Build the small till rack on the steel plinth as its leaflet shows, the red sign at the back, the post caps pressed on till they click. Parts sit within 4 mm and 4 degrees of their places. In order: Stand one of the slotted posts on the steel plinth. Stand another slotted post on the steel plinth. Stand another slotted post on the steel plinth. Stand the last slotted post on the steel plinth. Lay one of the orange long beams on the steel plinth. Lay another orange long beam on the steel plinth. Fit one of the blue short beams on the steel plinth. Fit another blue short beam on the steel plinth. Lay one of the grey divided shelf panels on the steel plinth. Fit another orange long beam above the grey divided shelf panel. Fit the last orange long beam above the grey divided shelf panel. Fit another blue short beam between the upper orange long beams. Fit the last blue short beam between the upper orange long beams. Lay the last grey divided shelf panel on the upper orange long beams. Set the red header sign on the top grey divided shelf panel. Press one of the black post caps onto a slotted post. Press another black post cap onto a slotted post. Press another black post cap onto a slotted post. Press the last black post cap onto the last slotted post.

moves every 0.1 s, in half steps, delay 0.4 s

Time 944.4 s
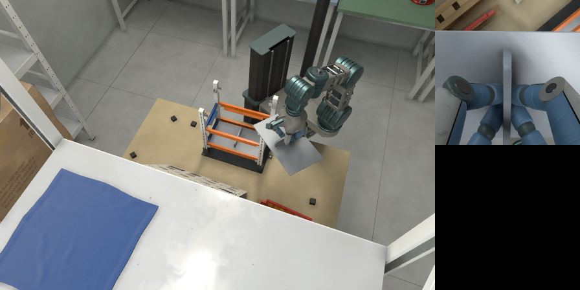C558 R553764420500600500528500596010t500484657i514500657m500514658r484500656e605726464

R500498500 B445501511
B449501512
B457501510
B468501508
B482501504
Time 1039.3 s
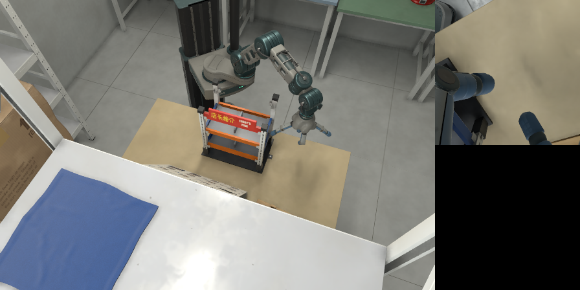C558 R579823459500600500495500400046t500468657i626500636m500532657r376500637e542739518

R491500503r497500497
hold
R497500501r496500497
R504504498r496500497
R511506495r496500496
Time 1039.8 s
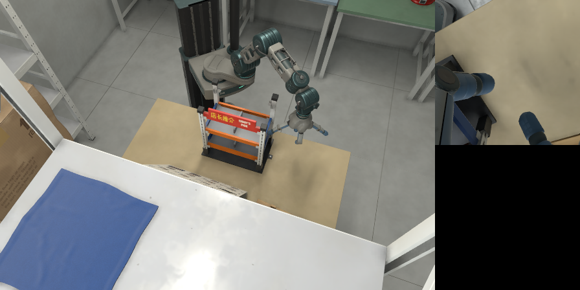C558 R576823460501600500495500400046t500468657i626500636m500532657r376500638e540738520

R517514492r496500496
R519524493r499500499
R512552496
R504576498r501500501
R500592500
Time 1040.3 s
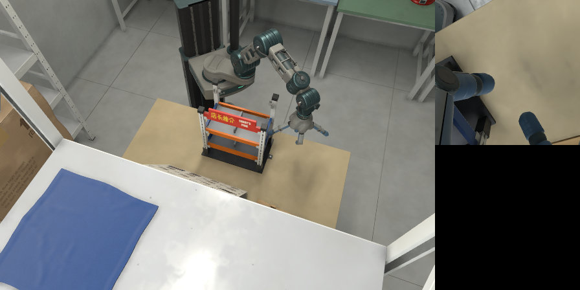C558 R577824460500600500495500400046t500468657i626500636m500532657r374500636e541738519

R498592499
R500580500
R497564501
R491540503
R484518506
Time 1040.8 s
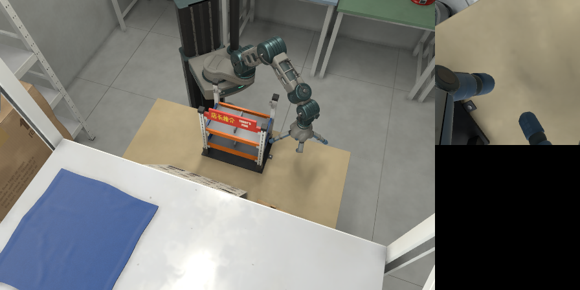C558 R579842459500600501495501400046t500468657i626500636m500532657r374500636e544744514

R484504506
R489500505
R491500503r501500500
R491500503r501500501
R491502503r501500501
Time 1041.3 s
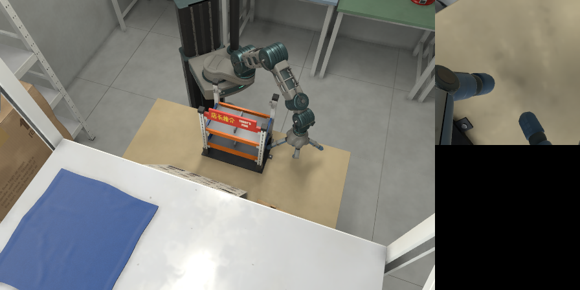C558 R577854460500600500495500400046t500468657i626500636m500532657r374500636e546748510

R496502502r499500499
R504500498r496500496
R511500495r495500495
R509500497r495500495
Rr498500498
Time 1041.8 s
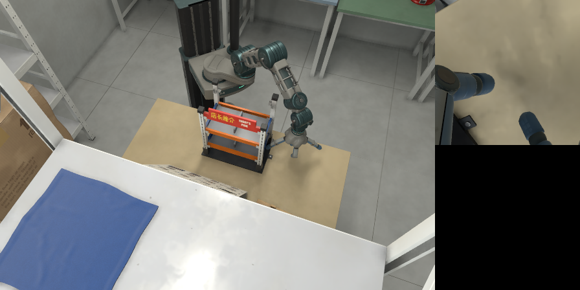C558 R576854460500600500495500400046t500468657i626500636m500532657r379500640e545747511

hold
hold
R511488495
R523470491
R525442488499502502500
R520418487500504500500
